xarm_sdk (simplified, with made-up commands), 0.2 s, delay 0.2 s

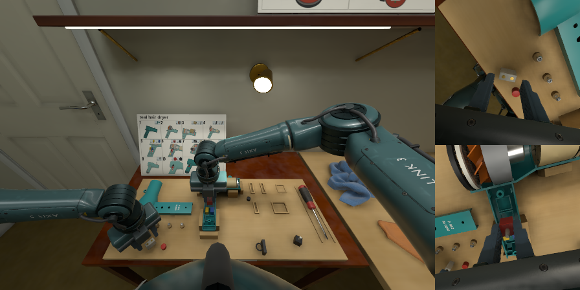R 407 28 822, 0 0 -100, 0 -100 0, 19. L 289 217 789, 0 0 -100, 73 -69 0, 40. Base. Head 0 38. Camera 116 0 1290, 79 0 -61, 0 -100 0
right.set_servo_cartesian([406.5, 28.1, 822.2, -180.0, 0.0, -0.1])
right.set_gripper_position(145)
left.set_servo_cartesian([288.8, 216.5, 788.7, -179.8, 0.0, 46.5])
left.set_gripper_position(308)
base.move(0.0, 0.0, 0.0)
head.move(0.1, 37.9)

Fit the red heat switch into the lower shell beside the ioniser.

right.set_servo_cartesian([406.4, 28.2, 802.3, -180.0, 0.0, -0.1])
right.set_gripper_position(0)
